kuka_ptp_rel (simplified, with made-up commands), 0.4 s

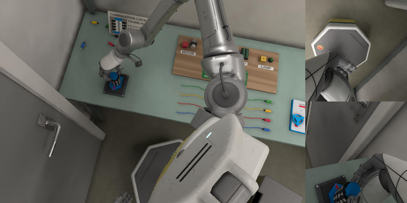R joints 81 71 -127 112 -15 -3 95, 525 -241 897, -1 0 -100, 57 82 -1, 26, tips 15 29 134, 25 71 135, 7 71 135, -11 45 62. L joints -23 34 -15 89 -95 78 -108, 216 181 728, -13 -99 2, 16 -1 99, 104, tips 9 10 133, 25 -112 135, 6 -113 135, -11 -113 131. Torso joints 795. Base. Camera 162 35 1920, 14 -25 -96, -85 -52 1

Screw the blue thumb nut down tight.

R: PTP_REL {A1 -4.61, A2 -3.37, A3 4.88, A4 14.74, A5 19.43, A6 -44.94, A7 18.11}
R: GRIP(11.3)
R: SET_ring({ring_x 0.0, ring_y 0.8, ring_z -1.0})
L: PTP_REL {A1 -0.01, A2 0.03, A3 0.01, A4 0.08, A5 0.01, A6 0.02, A7 0.07}
